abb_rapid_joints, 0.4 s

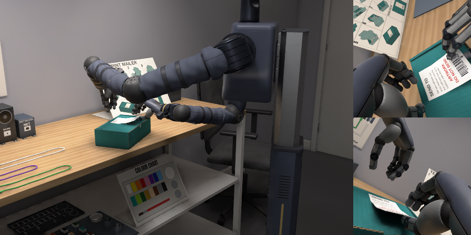R joints 8 6 -54 105 -74 -74 81, 515 -36 962, 77 -16 -62, 57 -26 78, 15, tips 15 31 125, 20 62 126, 4 61 125, -12 62 122, -28 63 110. L joints 67 14 -57 61 85 -76 -49, 616 9 1000, -1 1 -100, -6 100 1, 35, tips 15 -22 124, 21 -72 126, 4 -72 125, -13 -73 122, -27 -75 109. Torso joints 766. Base. Camera -121 1450 1418, 28 -92 -28, -96 -29 -1
T_ROB_R: MoveAbsJ [8.4,6.1,-54.2,104.5,-73.6,-73.9,80.9], vmax, fine, tool0;
T_ROB_R: g_MoveTo 15.5;
T_ROB_R: Set_thumb [14.7,31.0,124.5];
T_ROB_R: Set_index [20.5,61.7,126.0];
T_ROB_R: Set_middle [4.1,61.3,125.2];
T_ROB_R: Set_ring [-12.2,61.8,121.5];
T_ROB_R: Set_little [-28.0,63.5,109.5];
T_ROB_L: MoveAbsJ [66.9,13.8,-57.3,61.3,84.7,-76.3,-49.2], vmax, fine, tool0;
T_ROB_L: g_MoveTo 35.3;
T_ROB_L: Set_thumb [14.8,-21.8,124.0];
T_ROB_L: Set_index [21.1,-72.1,125.7];
T_ROB_L: Set_middle [3.8,-72.3,125.4];
T_ROB_L: Set_ring [-12.9,-72.7,122.0];
T_ROB_L: Set_little [-27.5,-74.9,109.3];
Set_torso [766.3];
Set_base [0.0,0.0,0.0];

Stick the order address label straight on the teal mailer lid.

T_ROB_R: MoveAbsJ [9.0,6.2,-54.8,104.5,-72.9,-74.9,81.5], vmax, fine, tool0;
T_ROB_R: g_MoveTo 16.1;
T_ROB_R: Set_thumb [15.1,30.7,124.1];
T_ROB_R: Set_index [20.5,61.5,125.9];
T_ROB_R: Set_middle [4.1,61.3,125.5];
T_ROB_R: Set_ring [-12.1,61.5,121.8];
T_ROB_R: Set_little [-27.9,63.6,109.5];
T_ROB_L: MoveAbsJ [64.3,8.8,-58.8,55.5,82.4,-71.8,-51.8], vmax, fine, tool0;
T_ROB_L: g_MoveTo 35.7;
T_ROB_L: Set_thumb [14.6,-21.7,124.0];
T_ROB_L: Set_middle [3.8,-72.9,125.3];
T_ROB_L: Set_ring [-12.9,-73.4,121.9];
T_ROB_L: Set_little [-27.4,-74.7,109.3];
